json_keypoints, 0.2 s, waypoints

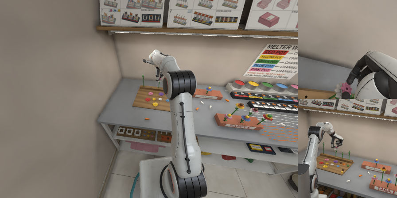R 821 -54 143, -1 0 -100, 76 -65 -1, 11, tips 24 43 154, 25 88 157, 9 64 89, -15 61 79, -31 59 72. Base. Camera 23 147 688, 70 -8 -71, -12 -99 0
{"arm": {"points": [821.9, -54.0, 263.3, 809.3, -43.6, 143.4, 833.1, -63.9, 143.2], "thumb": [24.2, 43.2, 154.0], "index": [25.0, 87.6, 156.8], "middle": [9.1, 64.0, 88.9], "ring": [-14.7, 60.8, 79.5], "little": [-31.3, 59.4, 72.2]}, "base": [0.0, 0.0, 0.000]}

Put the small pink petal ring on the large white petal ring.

{"arm": {"points": [821.2, -55.2, 261.0, 813.0, -47.9, 141.1, 828.2, -60.9, 140.9], "thumb": [26.2, 48.3, 153.0], "index": [25.3, 82.5, 154.8], "middle": [9.2, 64.0, 88.8], "ring": [-15.0, 61.3, 79.1], "little": [-30.2, 58.3, 72.8]}, "base": [0.9, 0.7, 0.000]}
